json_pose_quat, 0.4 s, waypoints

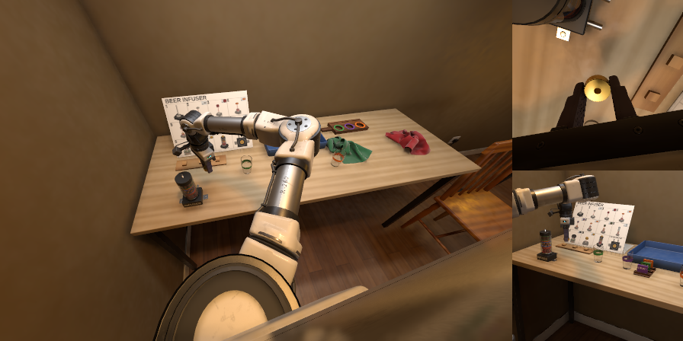R 780 29 113, 1 0 -100, 91 42 1, 31. Camera 244 -24 660, 63 -20 -75, -30 -95 0
{"arm": {"position": [0.780, 0.029, 0.113], "rotation": [0.004, 0.536, 0.844, 0.005], "gripper": 0.031}}

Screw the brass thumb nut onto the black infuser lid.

{"arm": {"position": [0.748, 0.076, 0.178], "rotation": [0.002, 0.410, 0.912, 0.005], "gripper": 0.026}}
